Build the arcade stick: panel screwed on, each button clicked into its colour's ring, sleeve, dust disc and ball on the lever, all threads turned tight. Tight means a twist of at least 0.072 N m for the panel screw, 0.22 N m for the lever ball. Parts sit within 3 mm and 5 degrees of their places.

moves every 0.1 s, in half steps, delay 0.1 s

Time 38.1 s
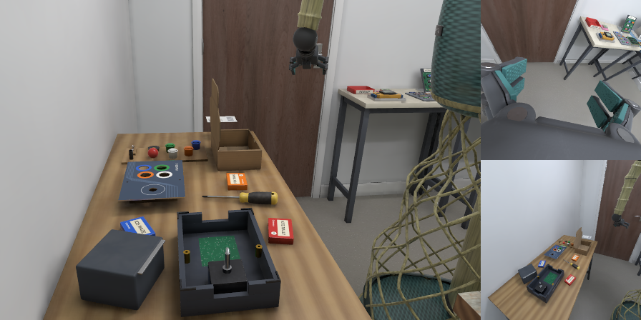C523 R571562649525559577597492475112e578409600

hold
R500486500
R500466500
R500442498
R502422498e554436503
R502424498e556438507
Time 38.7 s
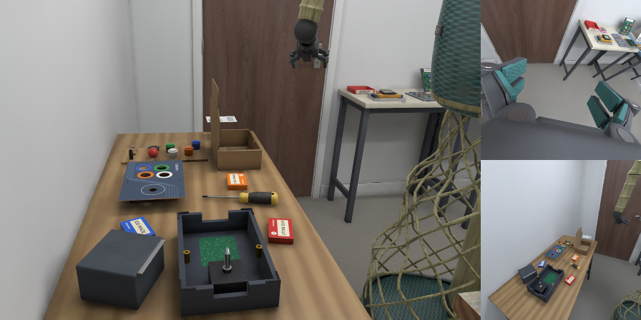C523 R571551649524559577597492475112e586400600

R502440500e544454504
R500464502
R498486500
hold
hold
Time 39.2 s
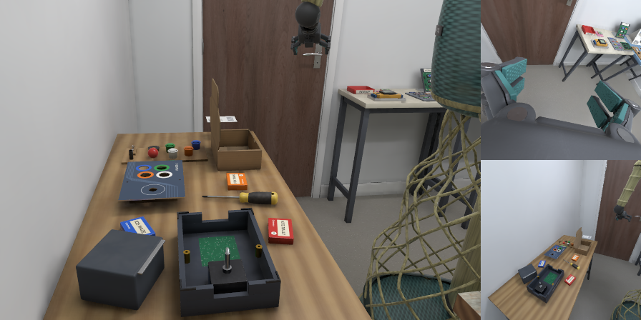C523 R571542649525559577597492475112e593393601

hold
B500500502
B502500509
B504500519
B506500528
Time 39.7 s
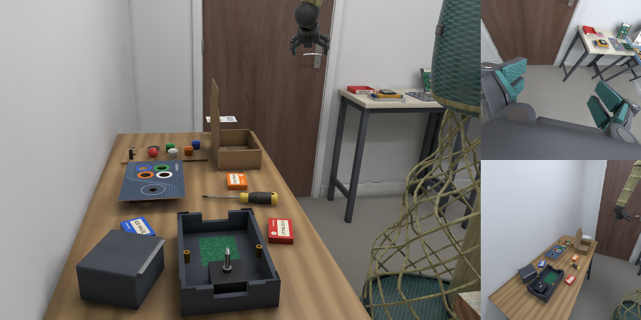C523 R567542646522559578597492478112e590393598

R496500496 B508500537
B509500545
B511501553
B513501560
B514501565
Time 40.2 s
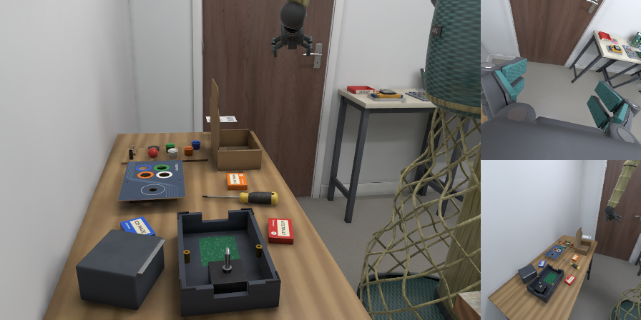C523 R542542622508559580600492496112e573393579

R498500498 B514501570
R500498498 B516501575
R500498496 B517501579
B517501581
B517501583
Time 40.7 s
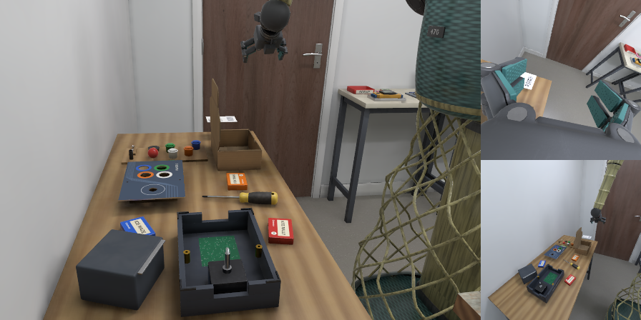C523 R513542577486559579597492524112e555393545

B517502583
B517502581
B517501578
B516501574
B515501572
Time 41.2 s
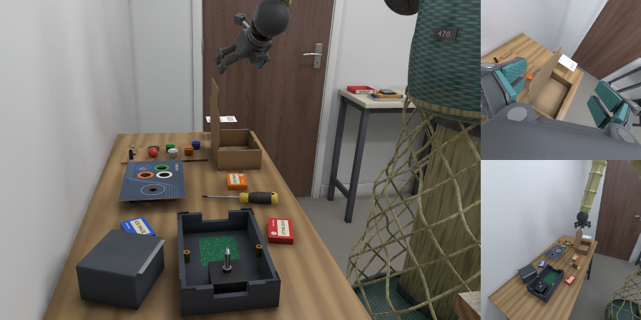C523 R497542523463559572586492551112e546393505

B514501567
R502498500 B513501560
B511501554
B510501547
R502500504 B508501538
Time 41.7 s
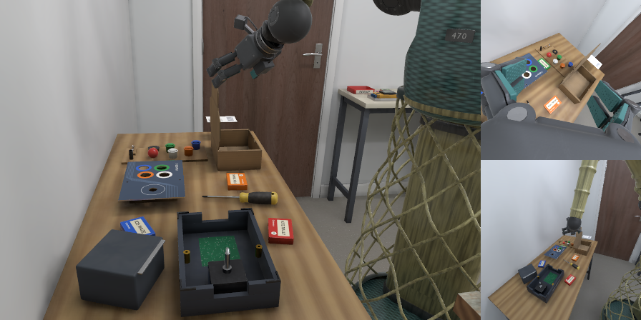C523 R496542481448559562572492569112e548393474

B506501528
R500498504 B504501520
R500498504 B502501511
R500500504
hold
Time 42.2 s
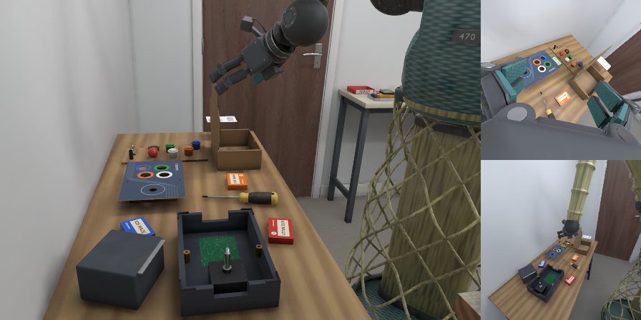C523 R497542470444559558568492573112e550393466

hold
hold
hold
B500500500
R502500502500502500500
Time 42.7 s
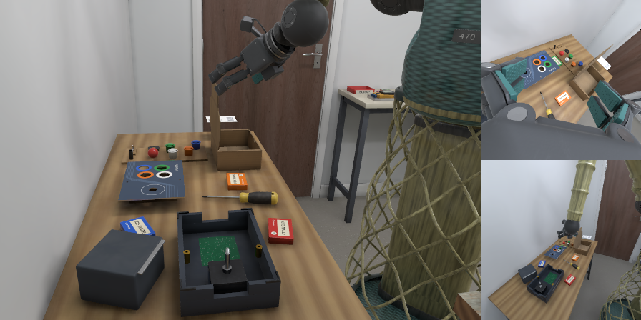C523 R497542470444559558568492573112e550393466

R504502504500504500500
R507506507498506500500
R511508509498510498500e498504498
R515510511498512498500e498504496
R517510513498516498500e494506496
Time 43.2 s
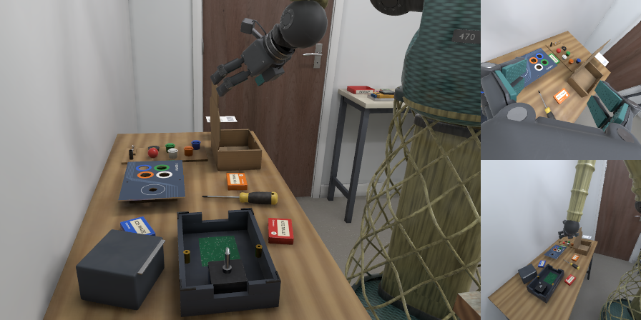C523 R499544472449560561573492568112e549394465

R521512516498518498500e492506497
R525514516496520498500e492508497
R529516517496524498500e492508497
R531518517496528498500e490510497
R535520517496530498500e488512495
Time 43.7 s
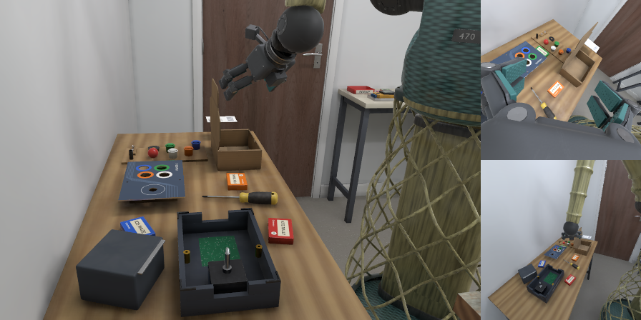C523 R506548476464563569585493552112e548396464

R539522517496532496500e486512495
R543522516496534496500e486514495
R547522512496536498500e486514497
R549524510496538498500e484514497
R551524508496540498500e484516495
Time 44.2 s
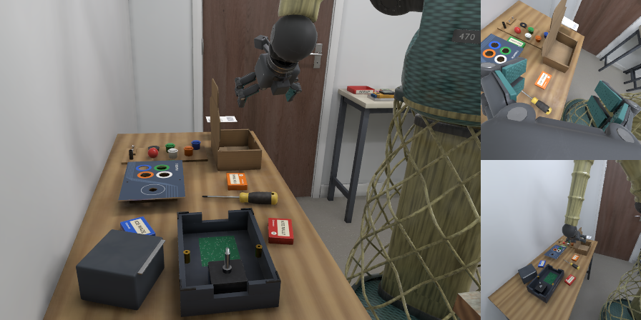C523 R518554480488566574597492523112e544400462

R554526503496544498500e482516494
R556526497496546498500e482518496
R557524493496546498500e482518496
R557524487496548498500e482518496
R556524481496550498500e480520496
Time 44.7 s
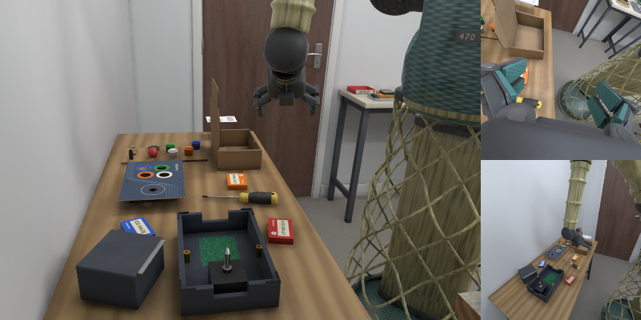C523 R533561479520568570598491481112e541405460

R554526475498552498500e478522496
R553526470498554498500e478522496
R549526464498554500500e480522498
R546524458500554500500e480522498
R542524451500556500500e480524496
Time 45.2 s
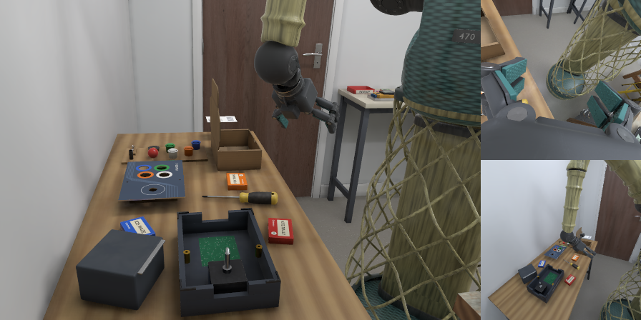C523 R547568471551568552577490437112e536411458

R535524447500558500500e480522498
R527524444500558500500e478524498
R521524442500556498500e478524498
R513524437502556500500e480524498
R507526436502556500500e480526498
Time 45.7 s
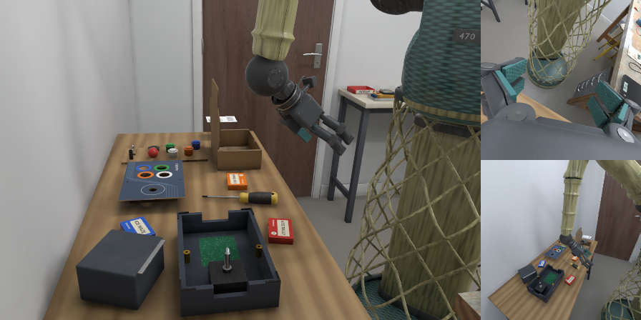C523 R554575455571568521535492407112e532417456

R499526436502556500500e480524500
R491526437502558500500e480524500
R483526438502556500500e480524500
R477524440504554500500e482524500
R471526443504554500500e482524500
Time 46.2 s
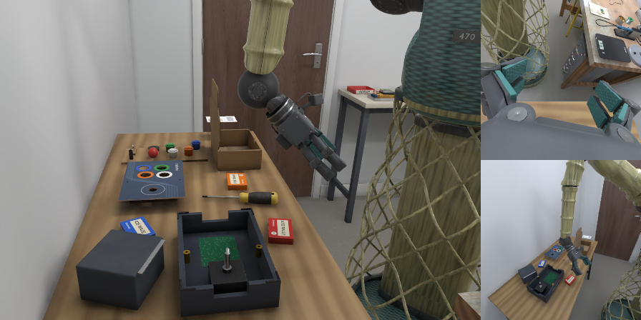C523 R551582438572568486485496401112e528424455

R466526447504552500500e484524499
R460524450502552500500e484522499
R458524456502550500500e486522499
R455524460504548500500e488520499
R453524464504546500500e490520497
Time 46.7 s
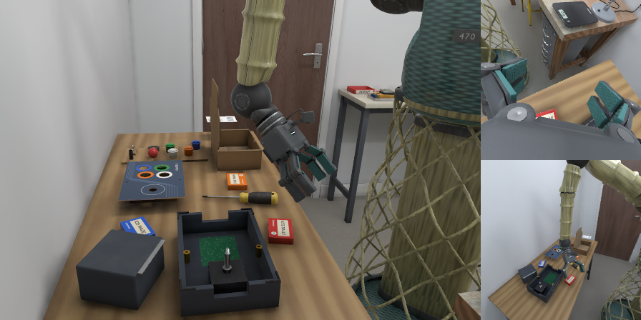C523 R541589426559568458442500419112e525430454

R453522468502542500500e490518497
R454520472502540502500e492516497
R456516476502538502500e496512496
R458514480502536502500e498510496
R459514482500534502500e499514494
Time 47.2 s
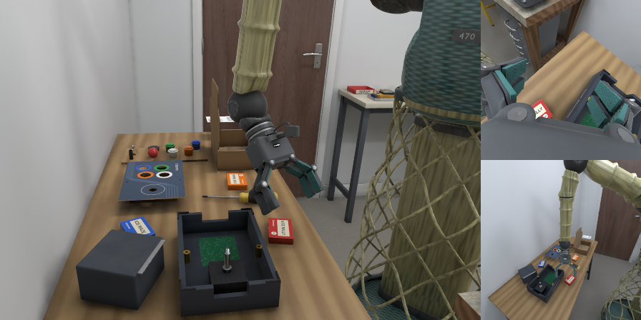C523 R528594418540570441417501445112e523434452

R461512485500530502500e501512492
R463512487500528502500e503510492
R467510489500526502500e503510492
R471508491500522500500e503508492
R473506492500520502500e503506494
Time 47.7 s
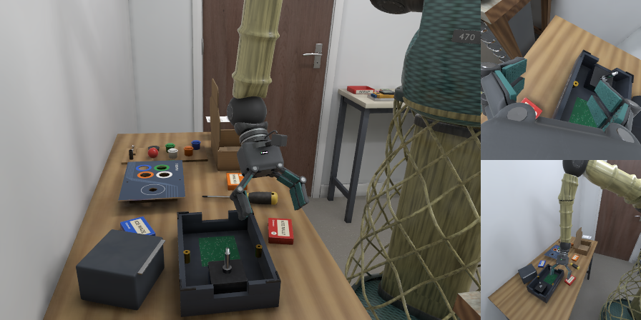C523 R518597415524570433406501467112e523437450

R476506494500518502500e503506494
R480504496500516502500e503504494
R482504496500512502500e503506494
R486504499500510500500e502504496
R490502499500506500500e502502498
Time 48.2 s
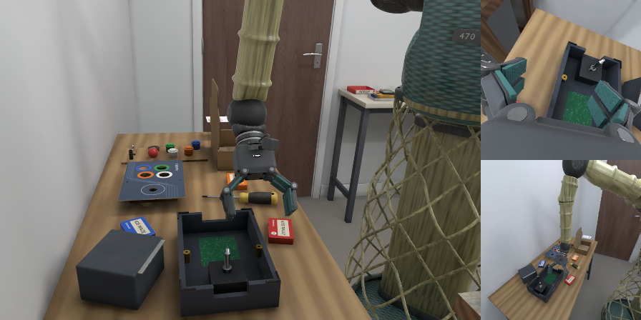C523 R513599414514571431402500480112e524439449

R494500499500504500500
hold
hold
hold
R502500498500500502460
R502500500500500500460
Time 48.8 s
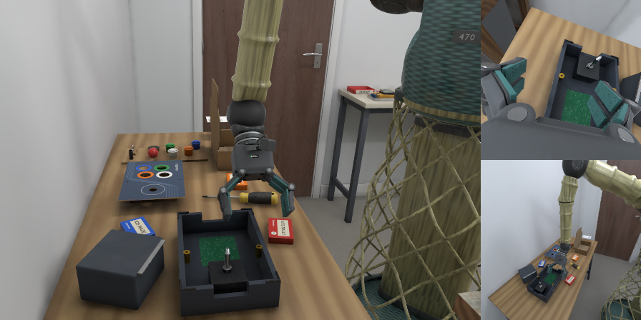C523 R512599414513571430402500482112e524439449

R502500500500500500460
R500500500500500500460
R500500500500500500470
hold
hold
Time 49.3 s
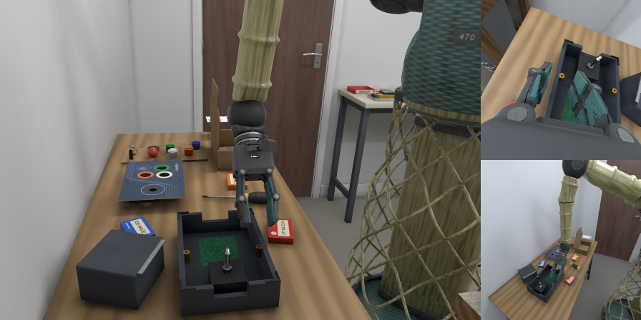C523 R512599414513571430402500482037e524439449

hold
R504508504
R507524513
R507538513
R503544508
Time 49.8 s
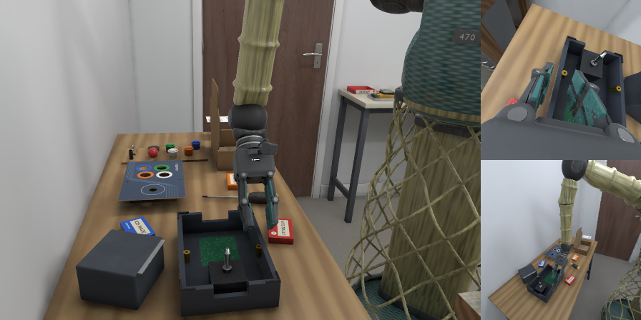C523 R513603415513570430402500482036e522443449

R502542502
R502540500e497540486
R502530500e499530488
hold
R500502500
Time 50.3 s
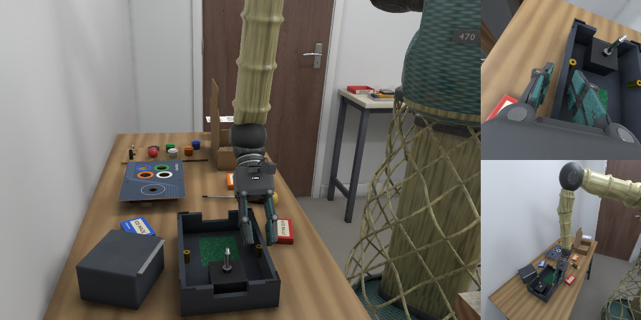C523 R513612416513571430402500482036e520452447

hold
R500500500500502500470
hold
hold
hold
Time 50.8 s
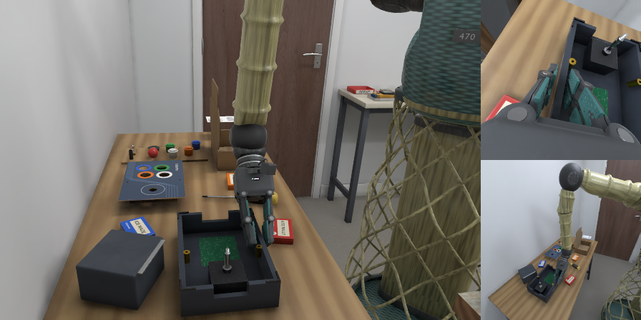C523 R513612416512571430401500483010e520452447

R502498500
hold
hold
R502498500500500500504
hold
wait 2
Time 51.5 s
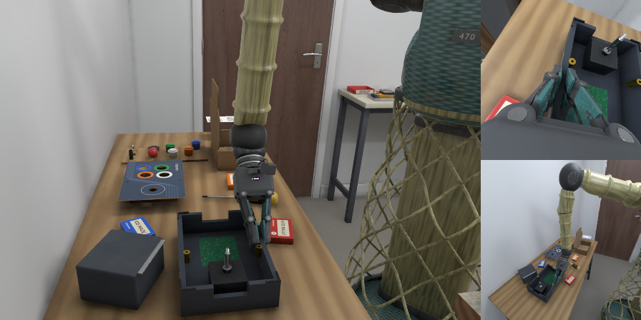C523 R513612416512571430401500483010e520452447

hold
R509498491
R515498483
R520498476
R522498472
R523496470
R523496468
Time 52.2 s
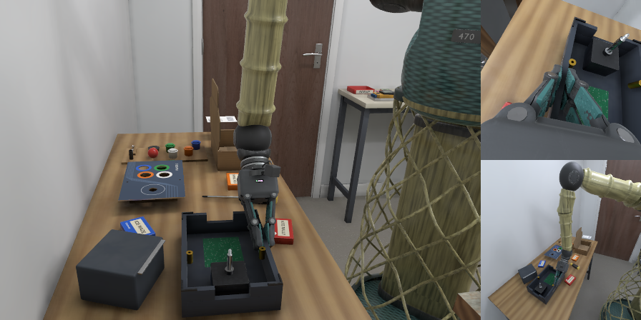C523 R516613413511571431401501486010e523451445

R516496477
R509496489498492504522
R500494498
R498494502e502502498
R496498504e502502498
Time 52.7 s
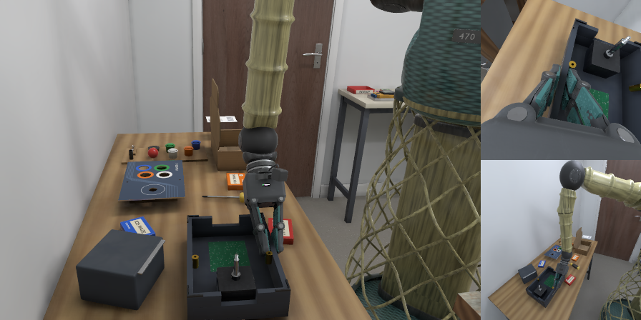C523 R519612409512571431401501484032e524451443

Re500502500
hold
hold
hold
R500472500
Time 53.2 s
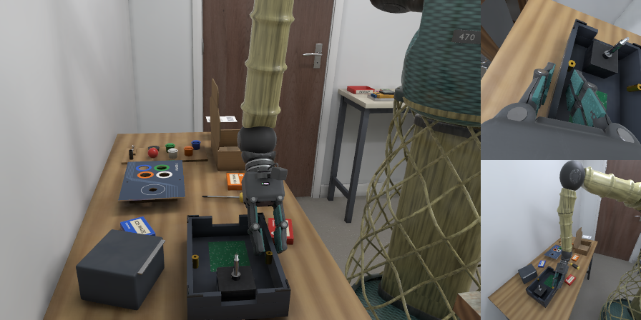C523 R518612410512571431402500483032e524451444

R498444504e509446513
R486426523499506494500e497432532
R474426544497512488500e475434556
R460444567498516482500e451452576
R447466582498518476500e434474587
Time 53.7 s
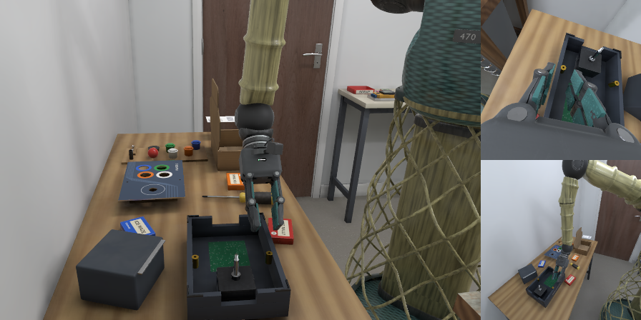C523 R514596416512569429401506489032e520436455

R442486589498518474500e428494590
R444494590498518474500e430504590
R446498590498518474500e436510587
R444498592498518474500e443512585
R444500592498518474500e451514578
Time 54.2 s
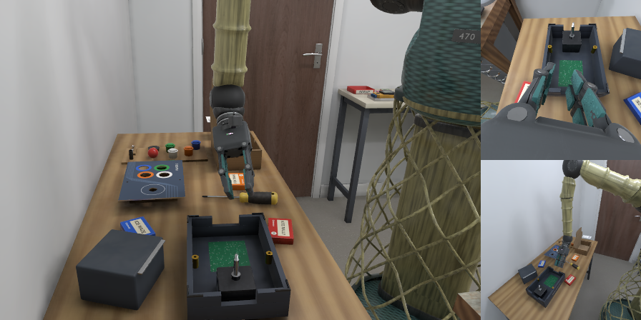C523 R499593440516565426405529505032e502436478

R442500589498518474500e458514573
R444500590498518474500e460518571
R444498590500518474500e464518569
R446500590500518474500e468518566
R444500590498518474500e471522562
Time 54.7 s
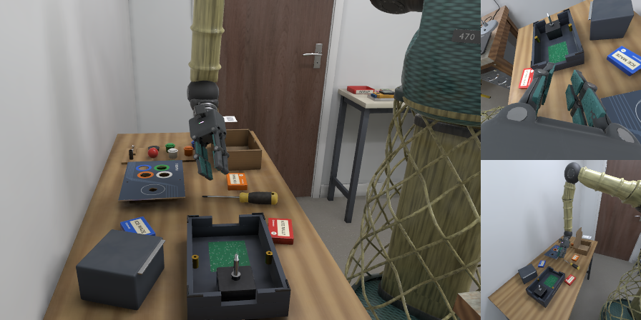C523 R483593465518560422417552520032e491441497

R444500590498518474500e473524560
R444498590498518476500e475524558
R444498588498518476500e477526558
R444498588498518474500e479528558
R444500590500518474500e481530559
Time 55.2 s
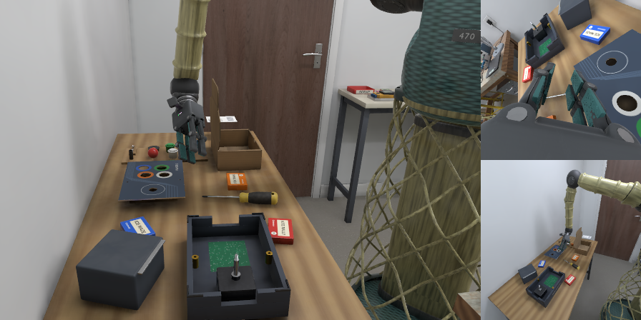C523 R467593489519554418436570532032e485448513

R444500590500518476500e481532559
R444498590498518476500e483534557
R444498590498520474500e485534559
R446500588498520474500e487536559
R444502590498518476500e487542559
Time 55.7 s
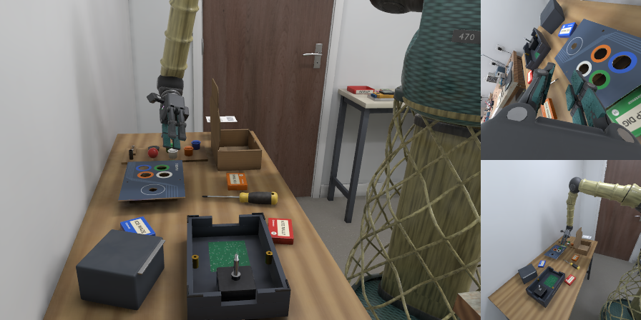C523 R451593513518549415462583540032e480457529

R444508590498518476500e489548561
R447514584498516474500e491554561
R456530567498514476500e491566555
R466544541500512482500
R483550509501508490500
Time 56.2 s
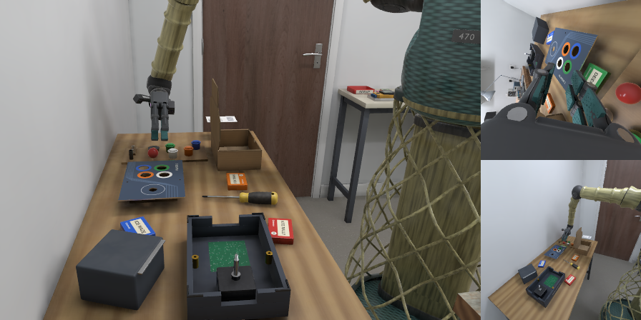C523 R437598535517544412488590543032e477473543

R498542482500504496500
R506522478
hold
hold
hold
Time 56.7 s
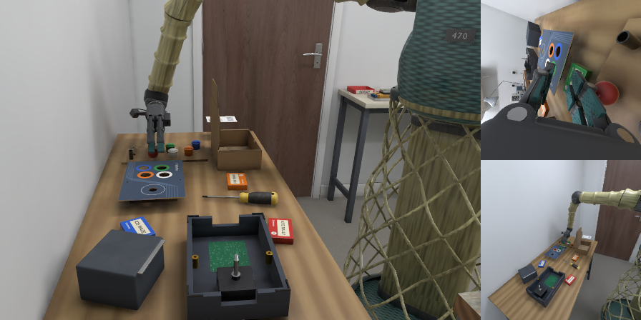C523 R434606534516543411493590543032e477475543

hold
hold
hold
hold
R506500495
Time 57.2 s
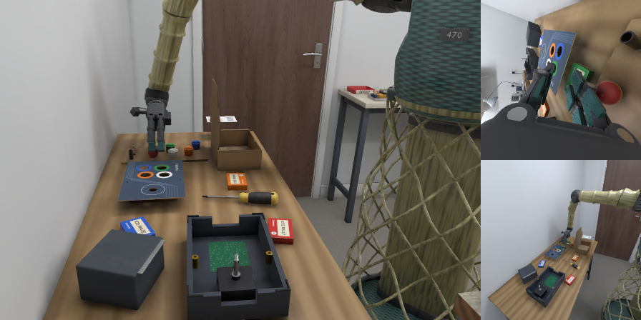C523 R435605533515544411493590543032e477472541

R507500493
R507500493
hold
hold
hold
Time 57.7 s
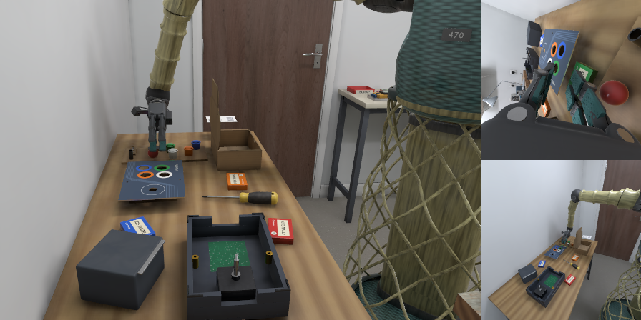C523 R436605532515544412492590543032e477472541

hold
R500514480
R497526462e497552494
R498528454500498500500e497550486
R502524458e497544490
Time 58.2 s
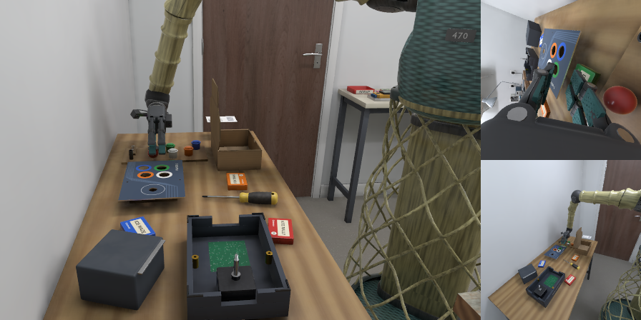C523 R436608527516544412492590543032e477477538

R503518462e499534494
R507516470e499530492
R506514472
R502510472500500500490
R504512476498500500500
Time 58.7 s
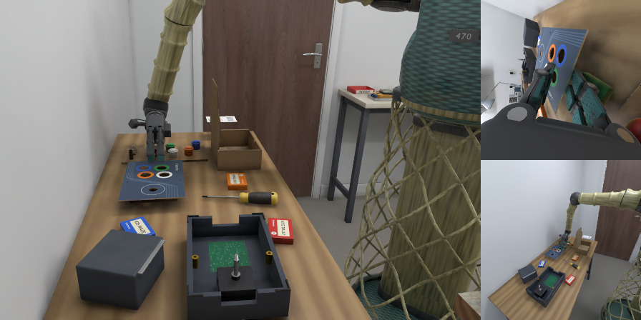C523 R437612518516544412492590543032e477480535

R504504480494502499484
R501486492486502497500
R498470500478500496500
R500464502476500496500
R502466496480500496500e500504524
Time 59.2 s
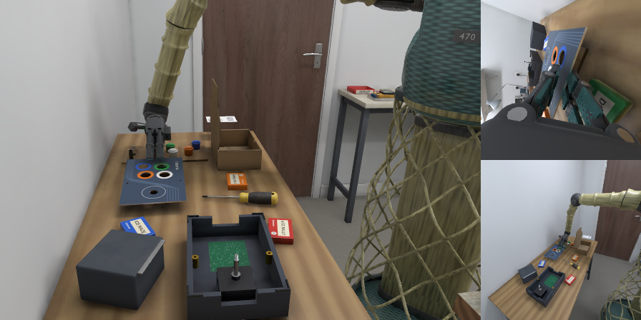C523 R438609514517533407494594532016e477483541

R503476494488500499500e501498508
hold
R506492495
R508496495500498500484
R506494495
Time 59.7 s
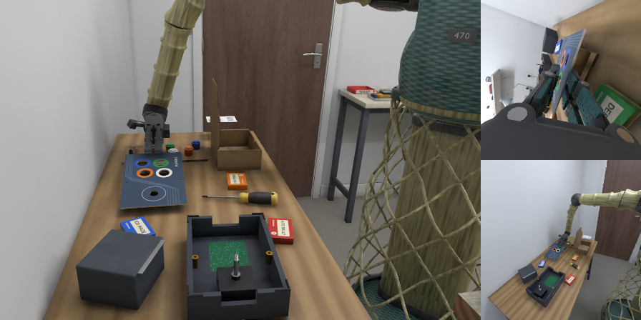C523 R437606514517526405496597525016e477481541

hold
hold
hold
hold
hold
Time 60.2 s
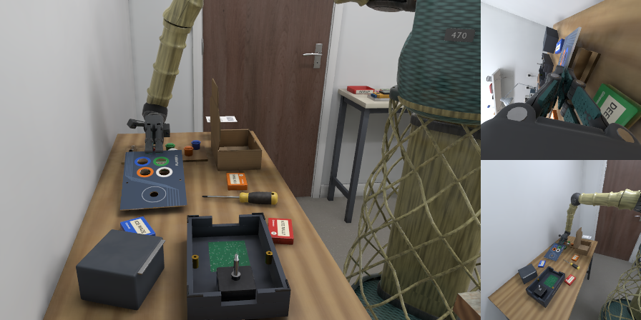C523 R438605514518526405496597526003e477480540

hold
hold
hold
hold
R500502502
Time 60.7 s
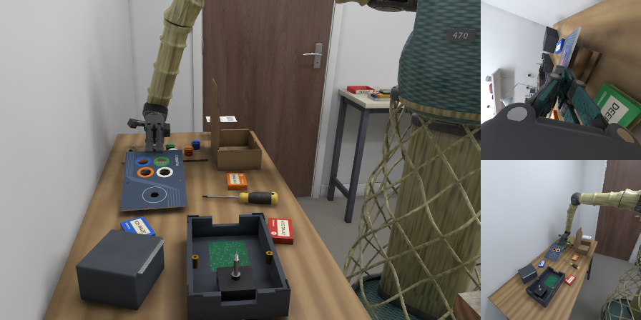C523 R438605513518526405496597526003e477480540

R498504504
R497504506
hold
hold
R498498502
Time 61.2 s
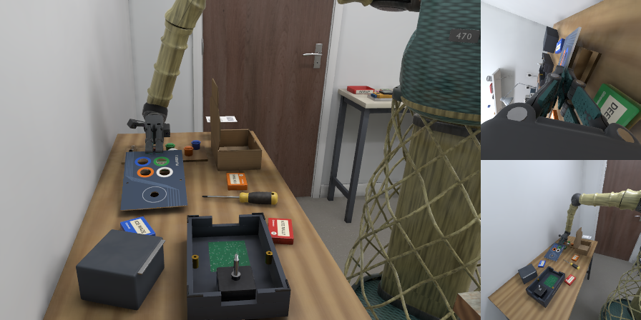C523 R438605514518526405496597525003e477483541

R498486502
R498472502
R500464502
R502462500
R500474500
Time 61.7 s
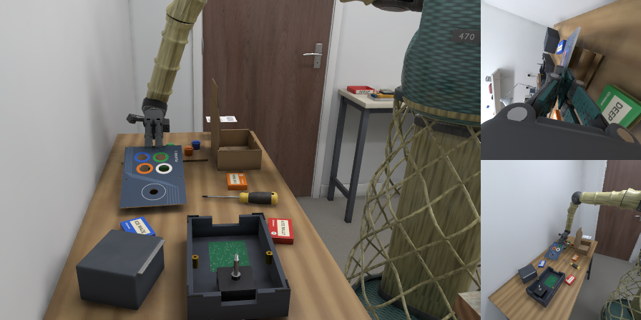C523 R437600514518527405495596527003e477476542

hold
hold
hold
R504496498496502500500
hold
